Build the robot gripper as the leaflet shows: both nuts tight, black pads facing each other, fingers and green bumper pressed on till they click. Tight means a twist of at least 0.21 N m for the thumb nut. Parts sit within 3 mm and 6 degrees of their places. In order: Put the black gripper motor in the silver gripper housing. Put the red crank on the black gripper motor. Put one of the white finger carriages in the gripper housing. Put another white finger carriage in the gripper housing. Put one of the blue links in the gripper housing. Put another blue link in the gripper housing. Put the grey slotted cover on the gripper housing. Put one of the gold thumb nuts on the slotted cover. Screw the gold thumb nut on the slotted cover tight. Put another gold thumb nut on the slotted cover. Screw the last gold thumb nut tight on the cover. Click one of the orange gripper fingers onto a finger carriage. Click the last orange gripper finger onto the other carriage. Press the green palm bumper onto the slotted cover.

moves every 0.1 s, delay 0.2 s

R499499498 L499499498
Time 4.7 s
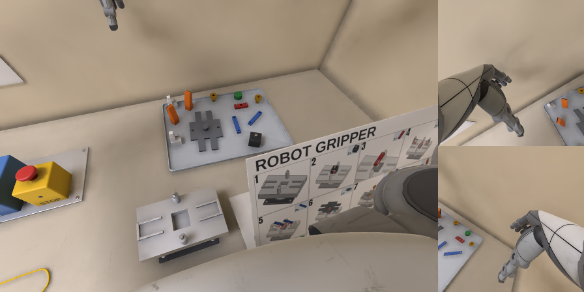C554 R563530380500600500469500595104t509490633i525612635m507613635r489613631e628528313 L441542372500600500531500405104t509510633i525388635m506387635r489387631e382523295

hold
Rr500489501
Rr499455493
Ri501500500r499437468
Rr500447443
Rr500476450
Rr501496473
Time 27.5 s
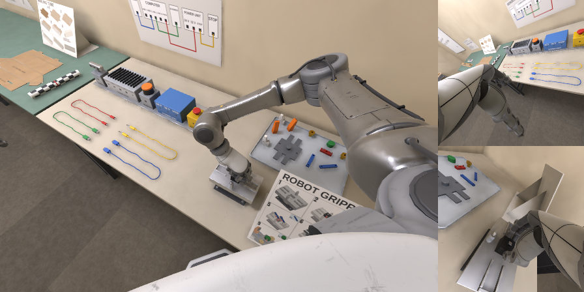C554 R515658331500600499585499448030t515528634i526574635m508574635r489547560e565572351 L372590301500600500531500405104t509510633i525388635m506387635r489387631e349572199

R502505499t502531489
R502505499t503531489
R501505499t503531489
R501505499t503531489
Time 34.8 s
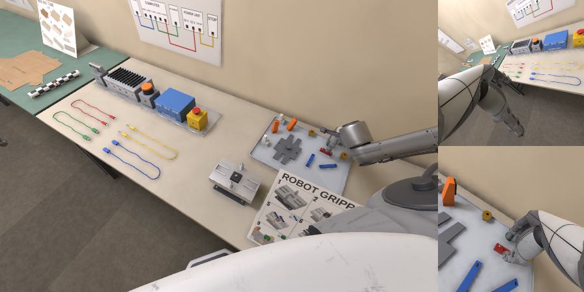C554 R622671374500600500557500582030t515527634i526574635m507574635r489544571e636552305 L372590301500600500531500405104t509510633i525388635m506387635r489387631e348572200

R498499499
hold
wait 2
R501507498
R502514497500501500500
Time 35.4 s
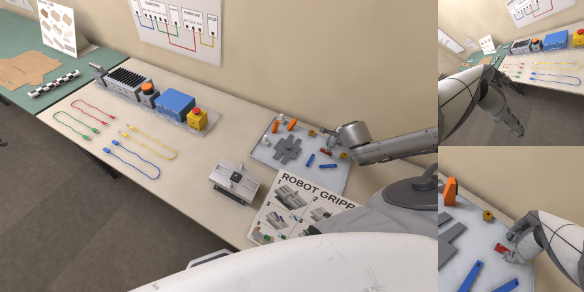C554 R622671374500600500557500582030t515527634i526574635m507574635r489544571e636552305 L372590301500600500531500405104t509510633i525388635m506387635r489387631e348572200

R502516497
R501512498t500502500i500499500m500498500
R500507499t501505500i500495500m500495500
R499506498t501508500i500492500m500492500
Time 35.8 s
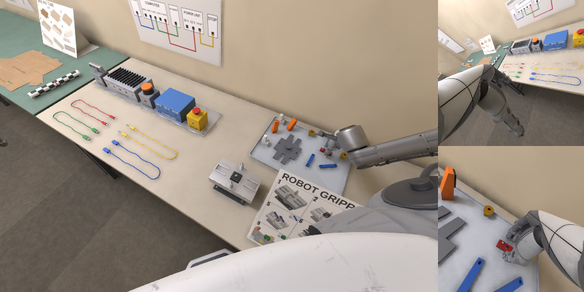C554 R622677373500600500558500582030t515528634i526574635m507573635r489544571e636557306 L372590301500600500531500405104t509510633i525388635m506387635r489387631e348572200

Rt502510500i500490500m500490500
Rt501509498i499496499m500496499r500500499
Rt502522492i498491497m499492496r500500497
Rt504536483i497485493m499486492
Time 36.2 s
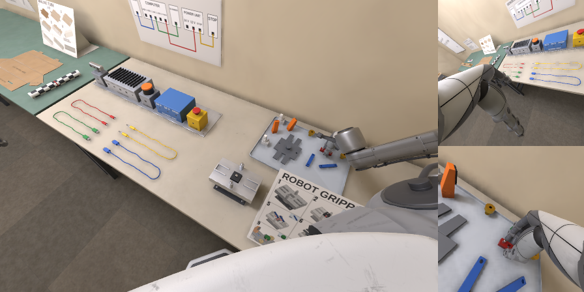C554 R622678373500600500558500582015t516534635i526565635m507565635r489544571e636558306 L372590301500600500531500405104t509510633i525388635m506387635r489387631e348572200

Rt504537481i497482492m499484491r500500497
Rt504537482i497480492m499482491r500500497
Rt504536482r500500497
Rt504536482r500500497
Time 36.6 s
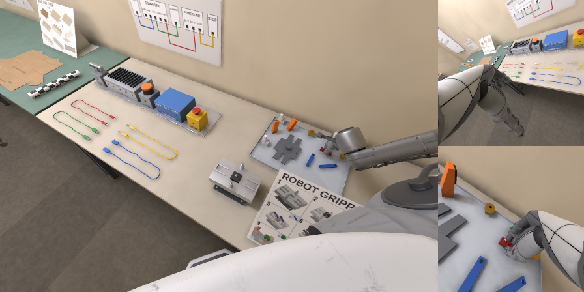C554 R622678373500600500558500582012t517538633i524566635m507565634r489544567e636558306 L372590301500600500531500405104t509510633i525388635m506387635r489387631e348572200

Rt504536482r500501497
Rt504536482r500501497
Rt503536482r500501497
Rt503536482r500501498
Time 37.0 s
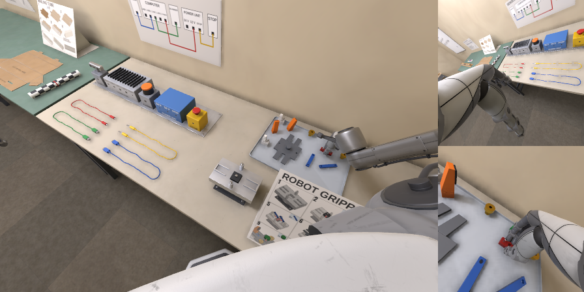C554 R622678373500600500558500582012t517538633i524566635m507565634r489545563e636558306 L372590301500600500531500405104t509510633i525388635m506387635r489387631e348572200

R499495499500499500500t503536482
R497488498500498500500t503536482r500502499
R488481494500491500500t503536482
R474476489500479500500t503536482
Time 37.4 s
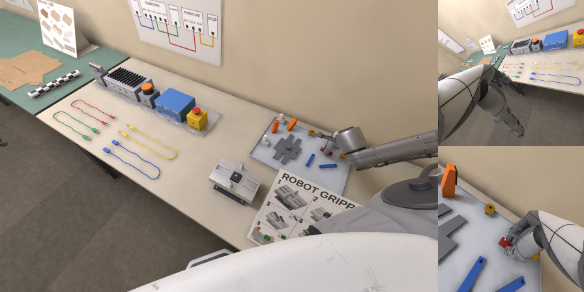C554 R622676373500600500557500582012t517538633i524566635m506565634r489546561e636556305 L372590301500600500531500405104t509510633i525388635m506387635r489387631e348572200

R464475485500468500500t502536482
R459477484500461500500t502536482
R459480485500457501500t502536482e504482491
R461483485500455502500t502536482
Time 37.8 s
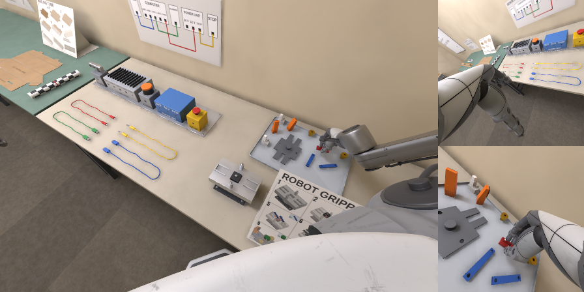C554 R608667368501600500519499598012t517538633i524566635m506565634r489547560e639548300 L372590301500600500531500405104t509510633i525388635m506387635r489387631e348572200

R468487487500460501500t502536482
R478491489499469501500t502535482
R483493492499476501500t501535482
R485494493499479501500t501535482
